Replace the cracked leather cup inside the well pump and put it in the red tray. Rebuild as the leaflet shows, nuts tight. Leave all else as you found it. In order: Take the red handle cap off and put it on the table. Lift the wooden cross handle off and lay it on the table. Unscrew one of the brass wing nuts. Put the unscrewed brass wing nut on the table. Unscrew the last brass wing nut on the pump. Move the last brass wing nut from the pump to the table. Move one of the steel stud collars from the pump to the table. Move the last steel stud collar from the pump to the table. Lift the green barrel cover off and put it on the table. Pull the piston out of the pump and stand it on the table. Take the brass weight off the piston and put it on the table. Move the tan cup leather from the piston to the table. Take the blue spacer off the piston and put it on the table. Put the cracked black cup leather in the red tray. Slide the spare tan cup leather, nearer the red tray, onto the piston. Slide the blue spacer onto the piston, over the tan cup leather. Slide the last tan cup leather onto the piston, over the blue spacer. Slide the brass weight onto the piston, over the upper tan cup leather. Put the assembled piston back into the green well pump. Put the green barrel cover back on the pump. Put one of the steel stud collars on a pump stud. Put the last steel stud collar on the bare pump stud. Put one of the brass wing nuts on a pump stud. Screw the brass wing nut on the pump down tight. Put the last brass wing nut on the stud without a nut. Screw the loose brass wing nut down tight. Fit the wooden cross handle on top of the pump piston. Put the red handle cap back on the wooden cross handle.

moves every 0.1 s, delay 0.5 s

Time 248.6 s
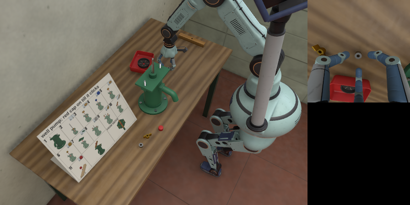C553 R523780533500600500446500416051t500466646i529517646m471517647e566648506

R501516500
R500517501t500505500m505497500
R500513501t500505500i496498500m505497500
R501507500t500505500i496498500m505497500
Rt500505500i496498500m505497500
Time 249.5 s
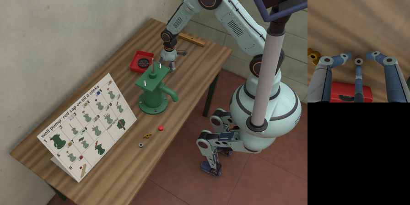C553 R523787533500600500447500415035t500475646i523513646m478513647e563652508

Rt500505500i496497500m505497500
Rt500505500i496497500m505497500
Rt500499500i496497500m501499500
Rt500501499i499499499m502499499
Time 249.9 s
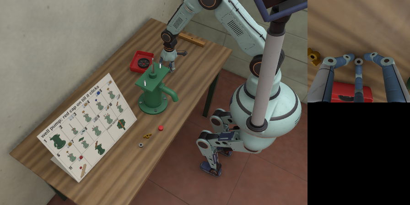C553 R523787533500600500447500416025t500480646i519511646m483510647e563652508

Rt500506497i494496497m508495496
Rt500512495i488494493m514492492
Rt500514493i484492491m517490490
Rt500513494
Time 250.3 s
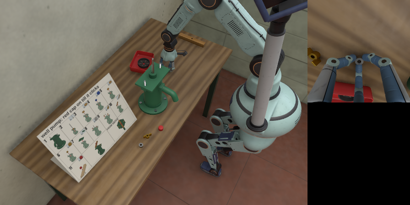C553 R523787533500600500447500416018t500483647i515508647m485509647e563652508

hold
hold
R500490500
R499478499
R496466497
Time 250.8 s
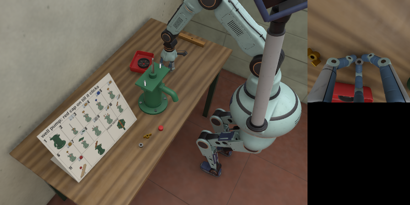C553 R523787533500600500447500416015t500485646i514508646m486508646e563652508

R493457495
R491453492
R489453488
R488454485
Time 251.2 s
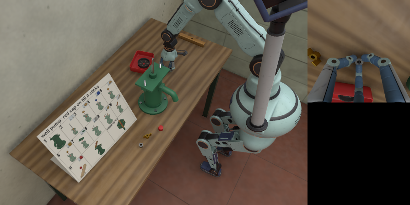C553 R523784533500600500447500416015t500486646i514508646m487508646e565649506

R488454482500500500500i485493492m516489490
R489456479
R489458475
R490461472
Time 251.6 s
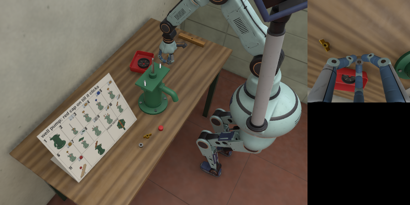C553 R520765530500600500447500415015t500486646i514508646m487508646e572639499

R491463469
R492466465
R493468461
R495473459
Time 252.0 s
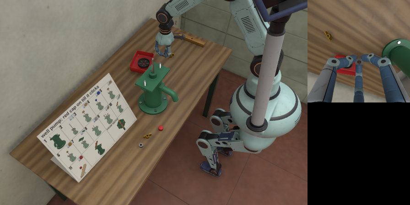C553 R515745522500600500446500416015t500486646i514508646m486508646e579631491

R497478459
R499485463
R500491471
R500496480
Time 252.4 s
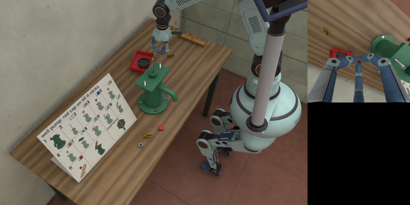C553 R511729507500600500446500416015t500486646i514508646m486508646e585625484

R500498488
R500499495
hold
hold
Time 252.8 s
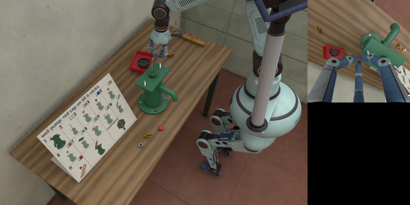C553 R510721490500600500446500416015t500486646i514508646m486508646e589623479

hold
hold
R500501500
R499504500
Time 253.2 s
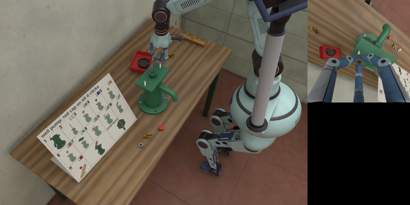C553 R510720486500600500446500416015t500486646i514508646m486508646e589622478

R499505500i485494492m516488490
R500505500
R500506500
R500506500
R500506500
R500505500
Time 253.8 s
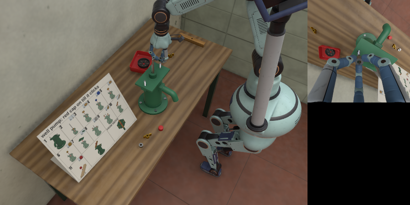C553 R510721486500600500446500416015t500486646i514508646m486508646e588623478

R500505500
R500505500
R500505500i486492492m517490490
R500505500
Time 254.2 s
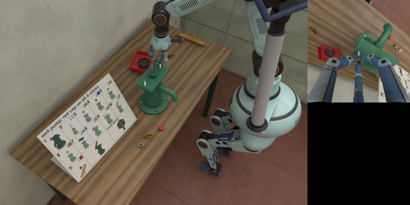C553 R510724486500600500446500416015t500486646i513509645m486507646e587623478

R500505500
R500506500
R500506500
R500505500
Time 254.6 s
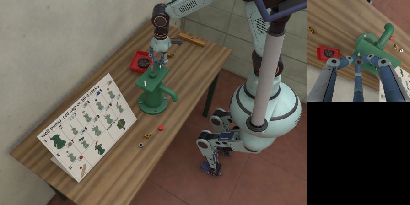C553 R510726486500600500446500416015t500486646i513509645m486507646e586624478

R500505500
R500506500
R500505500t499512494i487492493m517491490
R500505500
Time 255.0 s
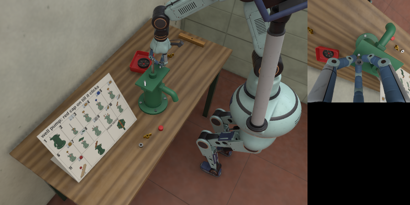C553 R510729486500600500446500416015t500486646i513509645m486507646e585624479

R500505500
R500505500
R500504500
hold
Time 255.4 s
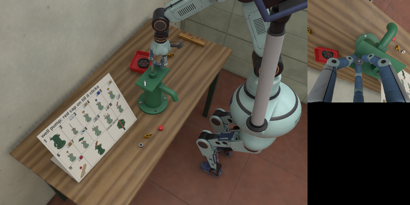C553 R510731486500600500446500416015t500486646i513509646m486508646e584625479

hold
hold
Rt500506497i493496497m509495496
Rt500499500i499500500m501500500
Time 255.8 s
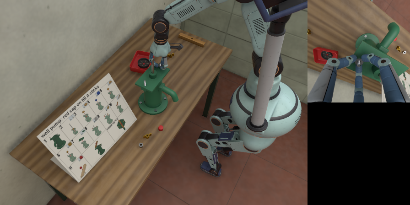C553 R510733486500600500446500416015t500486646i514508646m486508646e583625479

Rt500498500i502501500m498501500
Rt500496500i503502500m496502500
Rt500489500i509506500m491505500
Rt500487500i511507500m487507500
Rt500491500i507505500m491505500
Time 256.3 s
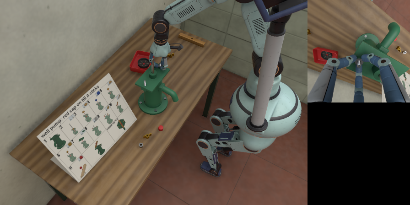C553 R510733486500600500446500416016t500485646i515508646m486508646e583625479

Rm493503500
Rm496502500
Rm499500500
R500494500
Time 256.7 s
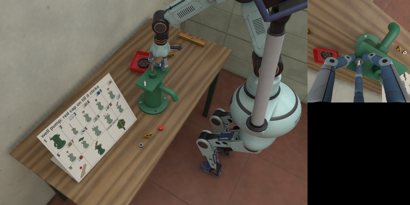C553 R510733486500600500446500416035t500474646i522513646m479513646e583625479

R500484500
R501472499500502500500m501499500
R505462496500505500500
R511461487500508500500m501500500
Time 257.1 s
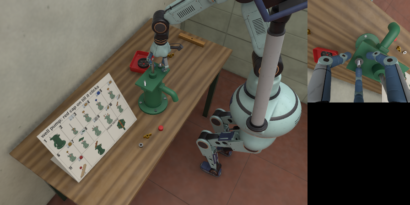C553 R510733486500600500446500416044t500471646i525515646m472516646e583625479

R519470476500510500500
R523482465500511499500
R521495457500512499500
R515507453500512500500
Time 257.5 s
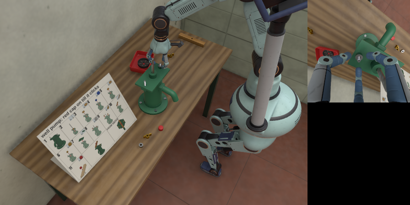C553 R511722485500600500443500418043t500471646i525515646m473515646e589622478

R508515452500512500500
R500521452499512500500
R494525454499512500500
R489527457499512500500
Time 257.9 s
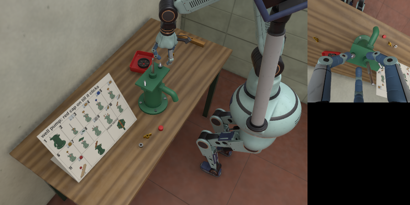C553 R518713473500600500432500426043t500471646i525515646m474515646e600618475

R484530458499512500500
R481531461499511500500
R478532462500511500500
R477532465500512500500
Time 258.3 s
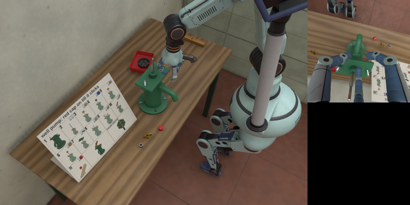C553 R521720452500600501420500440043t500471646i525515646m474515646e595620471

R475534467499512501500
R474535469499512501500
R473535471499512501500
R472537473499512501500
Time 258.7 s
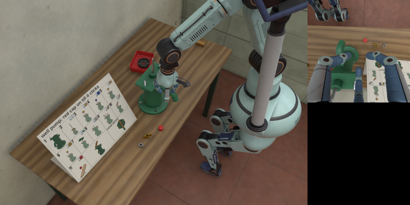C553 R513734432501600501410501457043t500471646i525515646m474515646e579627462

R473539476500512501500
R474541478500512501500
R475543481500512501500
R480541486499510501500
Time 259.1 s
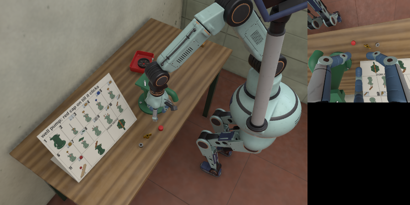C553 R501749418501600500403501475043t500471646i525515646m474515646e564639452

R486537491499509501500
R491528496500507501500
R496518499500504501500
R499510500
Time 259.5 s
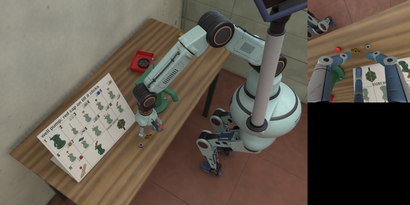C553 R491764409501600501400501491043t500471646i525515646m474515646e552655443

hold
R500501500500500500500
hold
hold
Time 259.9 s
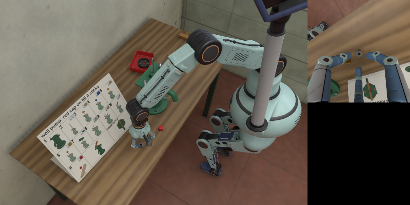C553 R486779406500600500400500503043t500471646i525515646m474515646e547665440

hold
R500508500t500504500i497498500m504498500
R501516500
R501516500t500504500i497498500m504498500
R501513500t500504500i497498500m504498500
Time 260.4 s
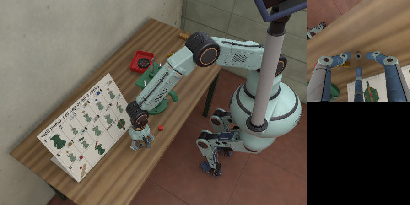C553 R486780406500600500400500504043t500471646i525515646m474515646e546666440

R500507500t500504500i497498500m504498500
Rt500504500i497498500m504498500
Rt500504500i497498500m504498500
Rt500504500i497498500m504498500
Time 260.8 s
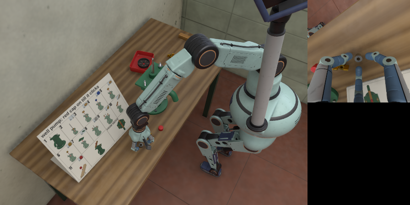C553 R486785406500600500400500504036t500475646i523513646m477513646e545669439

Rt500504500i497498500m504497500
Rt500504500i501501500m504497500
Rt500504500m504497500
Rt500502500m504497500
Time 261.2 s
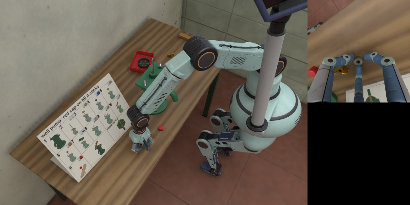C553 R486787406500600500400500504027t500479646i520511646m482511646e545670439

Rt500504498i494497498m505497497
Rt500508496i488493495m511493494
Rt500512493i483490492m515490490
Rt500510495i489494495m511491493
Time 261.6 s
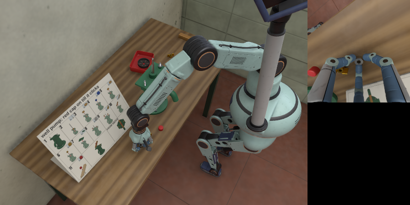C553 R486787406500600500400500504021t500484647i519511646m485509647e545670439

Ri491494495
hold
R500499500
R500490500
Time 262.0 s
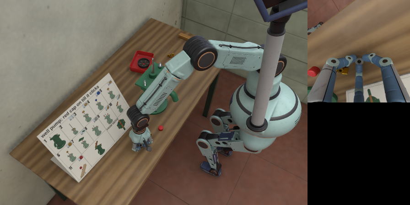C553 R486787406500600500400500504016t500485646i515509645m488509646e545670439

R500477500
R500463500
R500453501
R499447503m510490493
R499447506
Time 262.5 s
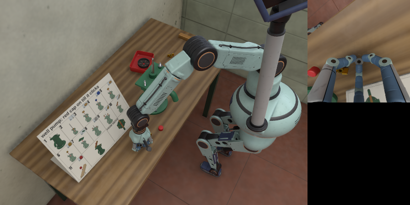C553 R486786406500600500400500504015t500485646i515509645m488508646e545669439

R499448510t500512494i488493494m512489492
R500450515
R501452522i489493494
R502457529
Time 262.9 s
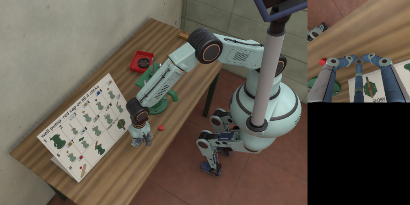C553 R486769406500600500400500504015t500485646i515509645m488508646e551658442

R502462536
R503468541
R504473545
R505477547
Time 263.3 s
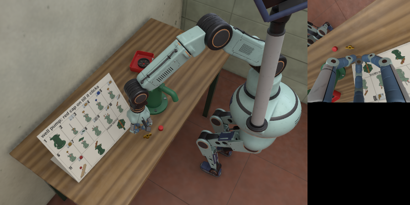C553 R486744413500600500400500504015t500485646i514509645m487508646e557646448

R506480549
R507484548
R506487542
R505491533
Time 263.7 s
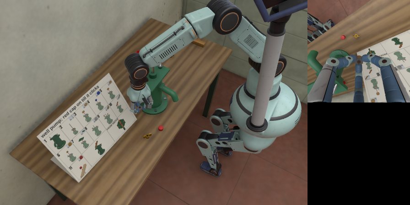C553 R488731428500600500400500504015t500485646i514509645m487508646e565637458

R503494522i490492494m512488492
R502496513
R501499505
R500500501
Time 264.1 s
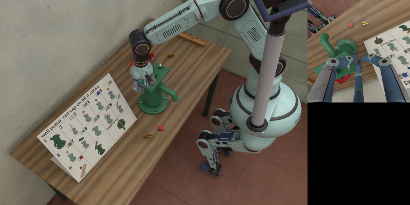C553 R491722451500600500400500504015t500485646i514509645m487508646e571632467

hold
hold
hold
R500501500
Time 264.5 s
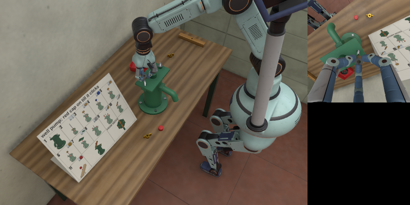C553 R492720458500600500400500504015t500485646i514508645m487507646e573630470

R500503500
R500505500
R500506500
R500506500
R500505499
R500505499
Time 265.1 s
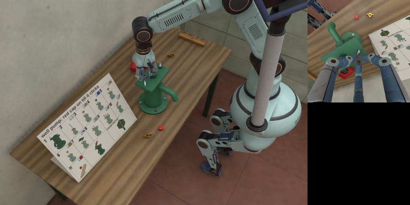C553 R492720458500600500400500504015t500485646i514508645m487507646e573631469

R500505500t499512494i491493495m512488492
R499505500
R500506500
R500506500
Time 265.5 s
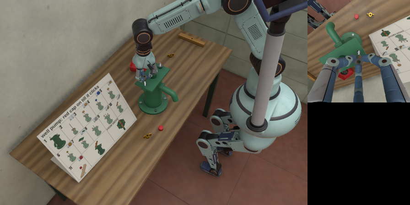C553 R492723458500600500400500504015t500485646i514508645m487507646e572631469

R500505500
R500505500
R500505500
R500505500
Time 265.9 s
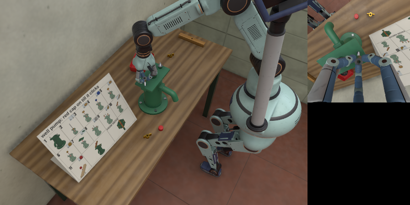C553 R491726457500600500400500504015t500484646i515508645m487507646e571632469

R500506500
R500506500
R500505500
R500505500
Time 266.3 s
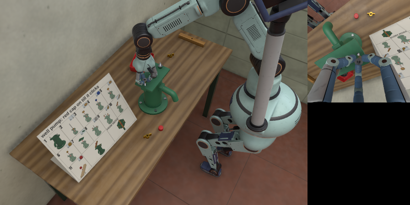C553 R492728457500600500400500504015t500484646i514508645m487507646e571632469

R500506500
R500506500
R500505500t499512494i492493496
R500504500
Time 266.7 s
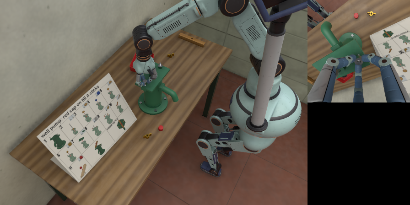C553 R492730457500600500400500504015t500484646i514508645m487507646e570633469

hold
R500500500
hold
hold
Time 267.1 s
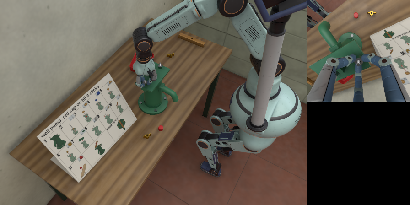C553 R491733457500600500400500504015t500484646i514508645m487507646e569633469

Rt499506497i496497498m506494496
Rt500499500i499500500m501500500
Rt500498500i502501500m498501500
Rt500496500i504502500m496502500
Rt500489500i510506500m490506500
Rt500483500i513507501m486508500
Rt500483500i509505501m489507501
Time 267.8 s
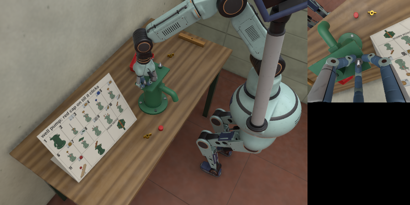C553 R491733457500600500400500504016t500484646i515508645m486507646e569634469

Rt500487500
Rt500498501i501501501m496503501
Rt500504501
hold
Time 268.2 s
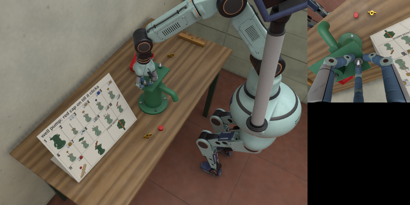C553 R492733457500600500400500504037t500473646i523513646m478512646e569634469

Rt500502499i499499499m500501500
Rt500505498i493496498m507496498
Rt500507498i490495497m510494497
R500495500t500500501i502502501m499501501
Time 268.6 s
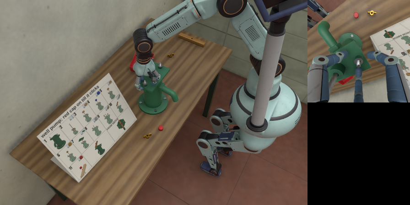C553 R492733457500600500400500504051t500463647i528516647m473516646e569633469

R500484500
R500475497
R500472493t500499500m497501500
R501477482500501500500
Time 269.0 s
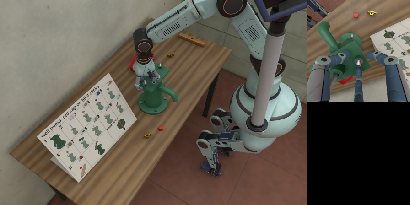C553 R492733457500600500400500504043t500468646i524514646m475515646e569634469

R502488468
R502503459
R502519456500501500500
R502530459
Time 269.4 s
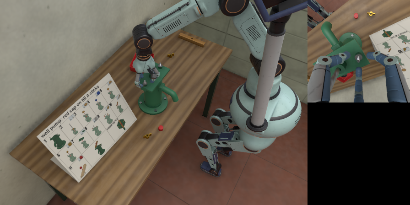C553 R492726457500600500400500504048t500468647i527516647m472516647e572631469

R503538464
R502542471499501500500
R502546475
R502548479
